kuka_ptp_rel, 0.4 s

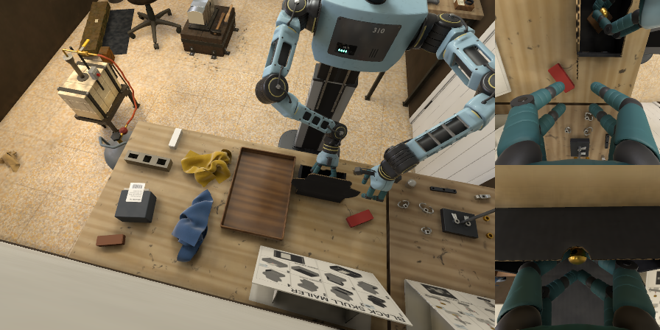R joints 68 11 -118 93 16 -73 24, 474 2 46, 69 1 -72, -1 100 0, 18, tips 19 -17 130, 19 18 131, -19 6 127, -19 -6 127. L joints 99 29 -117 84 -79 69 -128, 526 146 179, 0 0 -100, -100 -1 0, 36, tips 19 26 131, 19 -26 131, -19 -26 131, -19 26 131. Torso joints 812. Base. Camera 969 -183 1054, -44 -12 -89, -24 97 -1

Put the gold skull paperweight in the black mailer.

R: PTP_REL {A1 -0.51, A2 -0.14, A3 -0.22, A4 -0.65, A5 -0.44, A6 0.37, A7 0.21}
R: GRIP(0.0)
R: SET_thumb({thumb_x 0.0, thumb_y 1.4, thumb_z -0.2})
R: SET_index({index_x -1.0, index_y -0.2, index_z 1.1})
L: PTP_REL {A1 -0.02, A2 -0.02, A3 0.01, A4 -0.07, A5 0.02, A6 0.01, A7 -0.04}
L: GRIP(35.9)
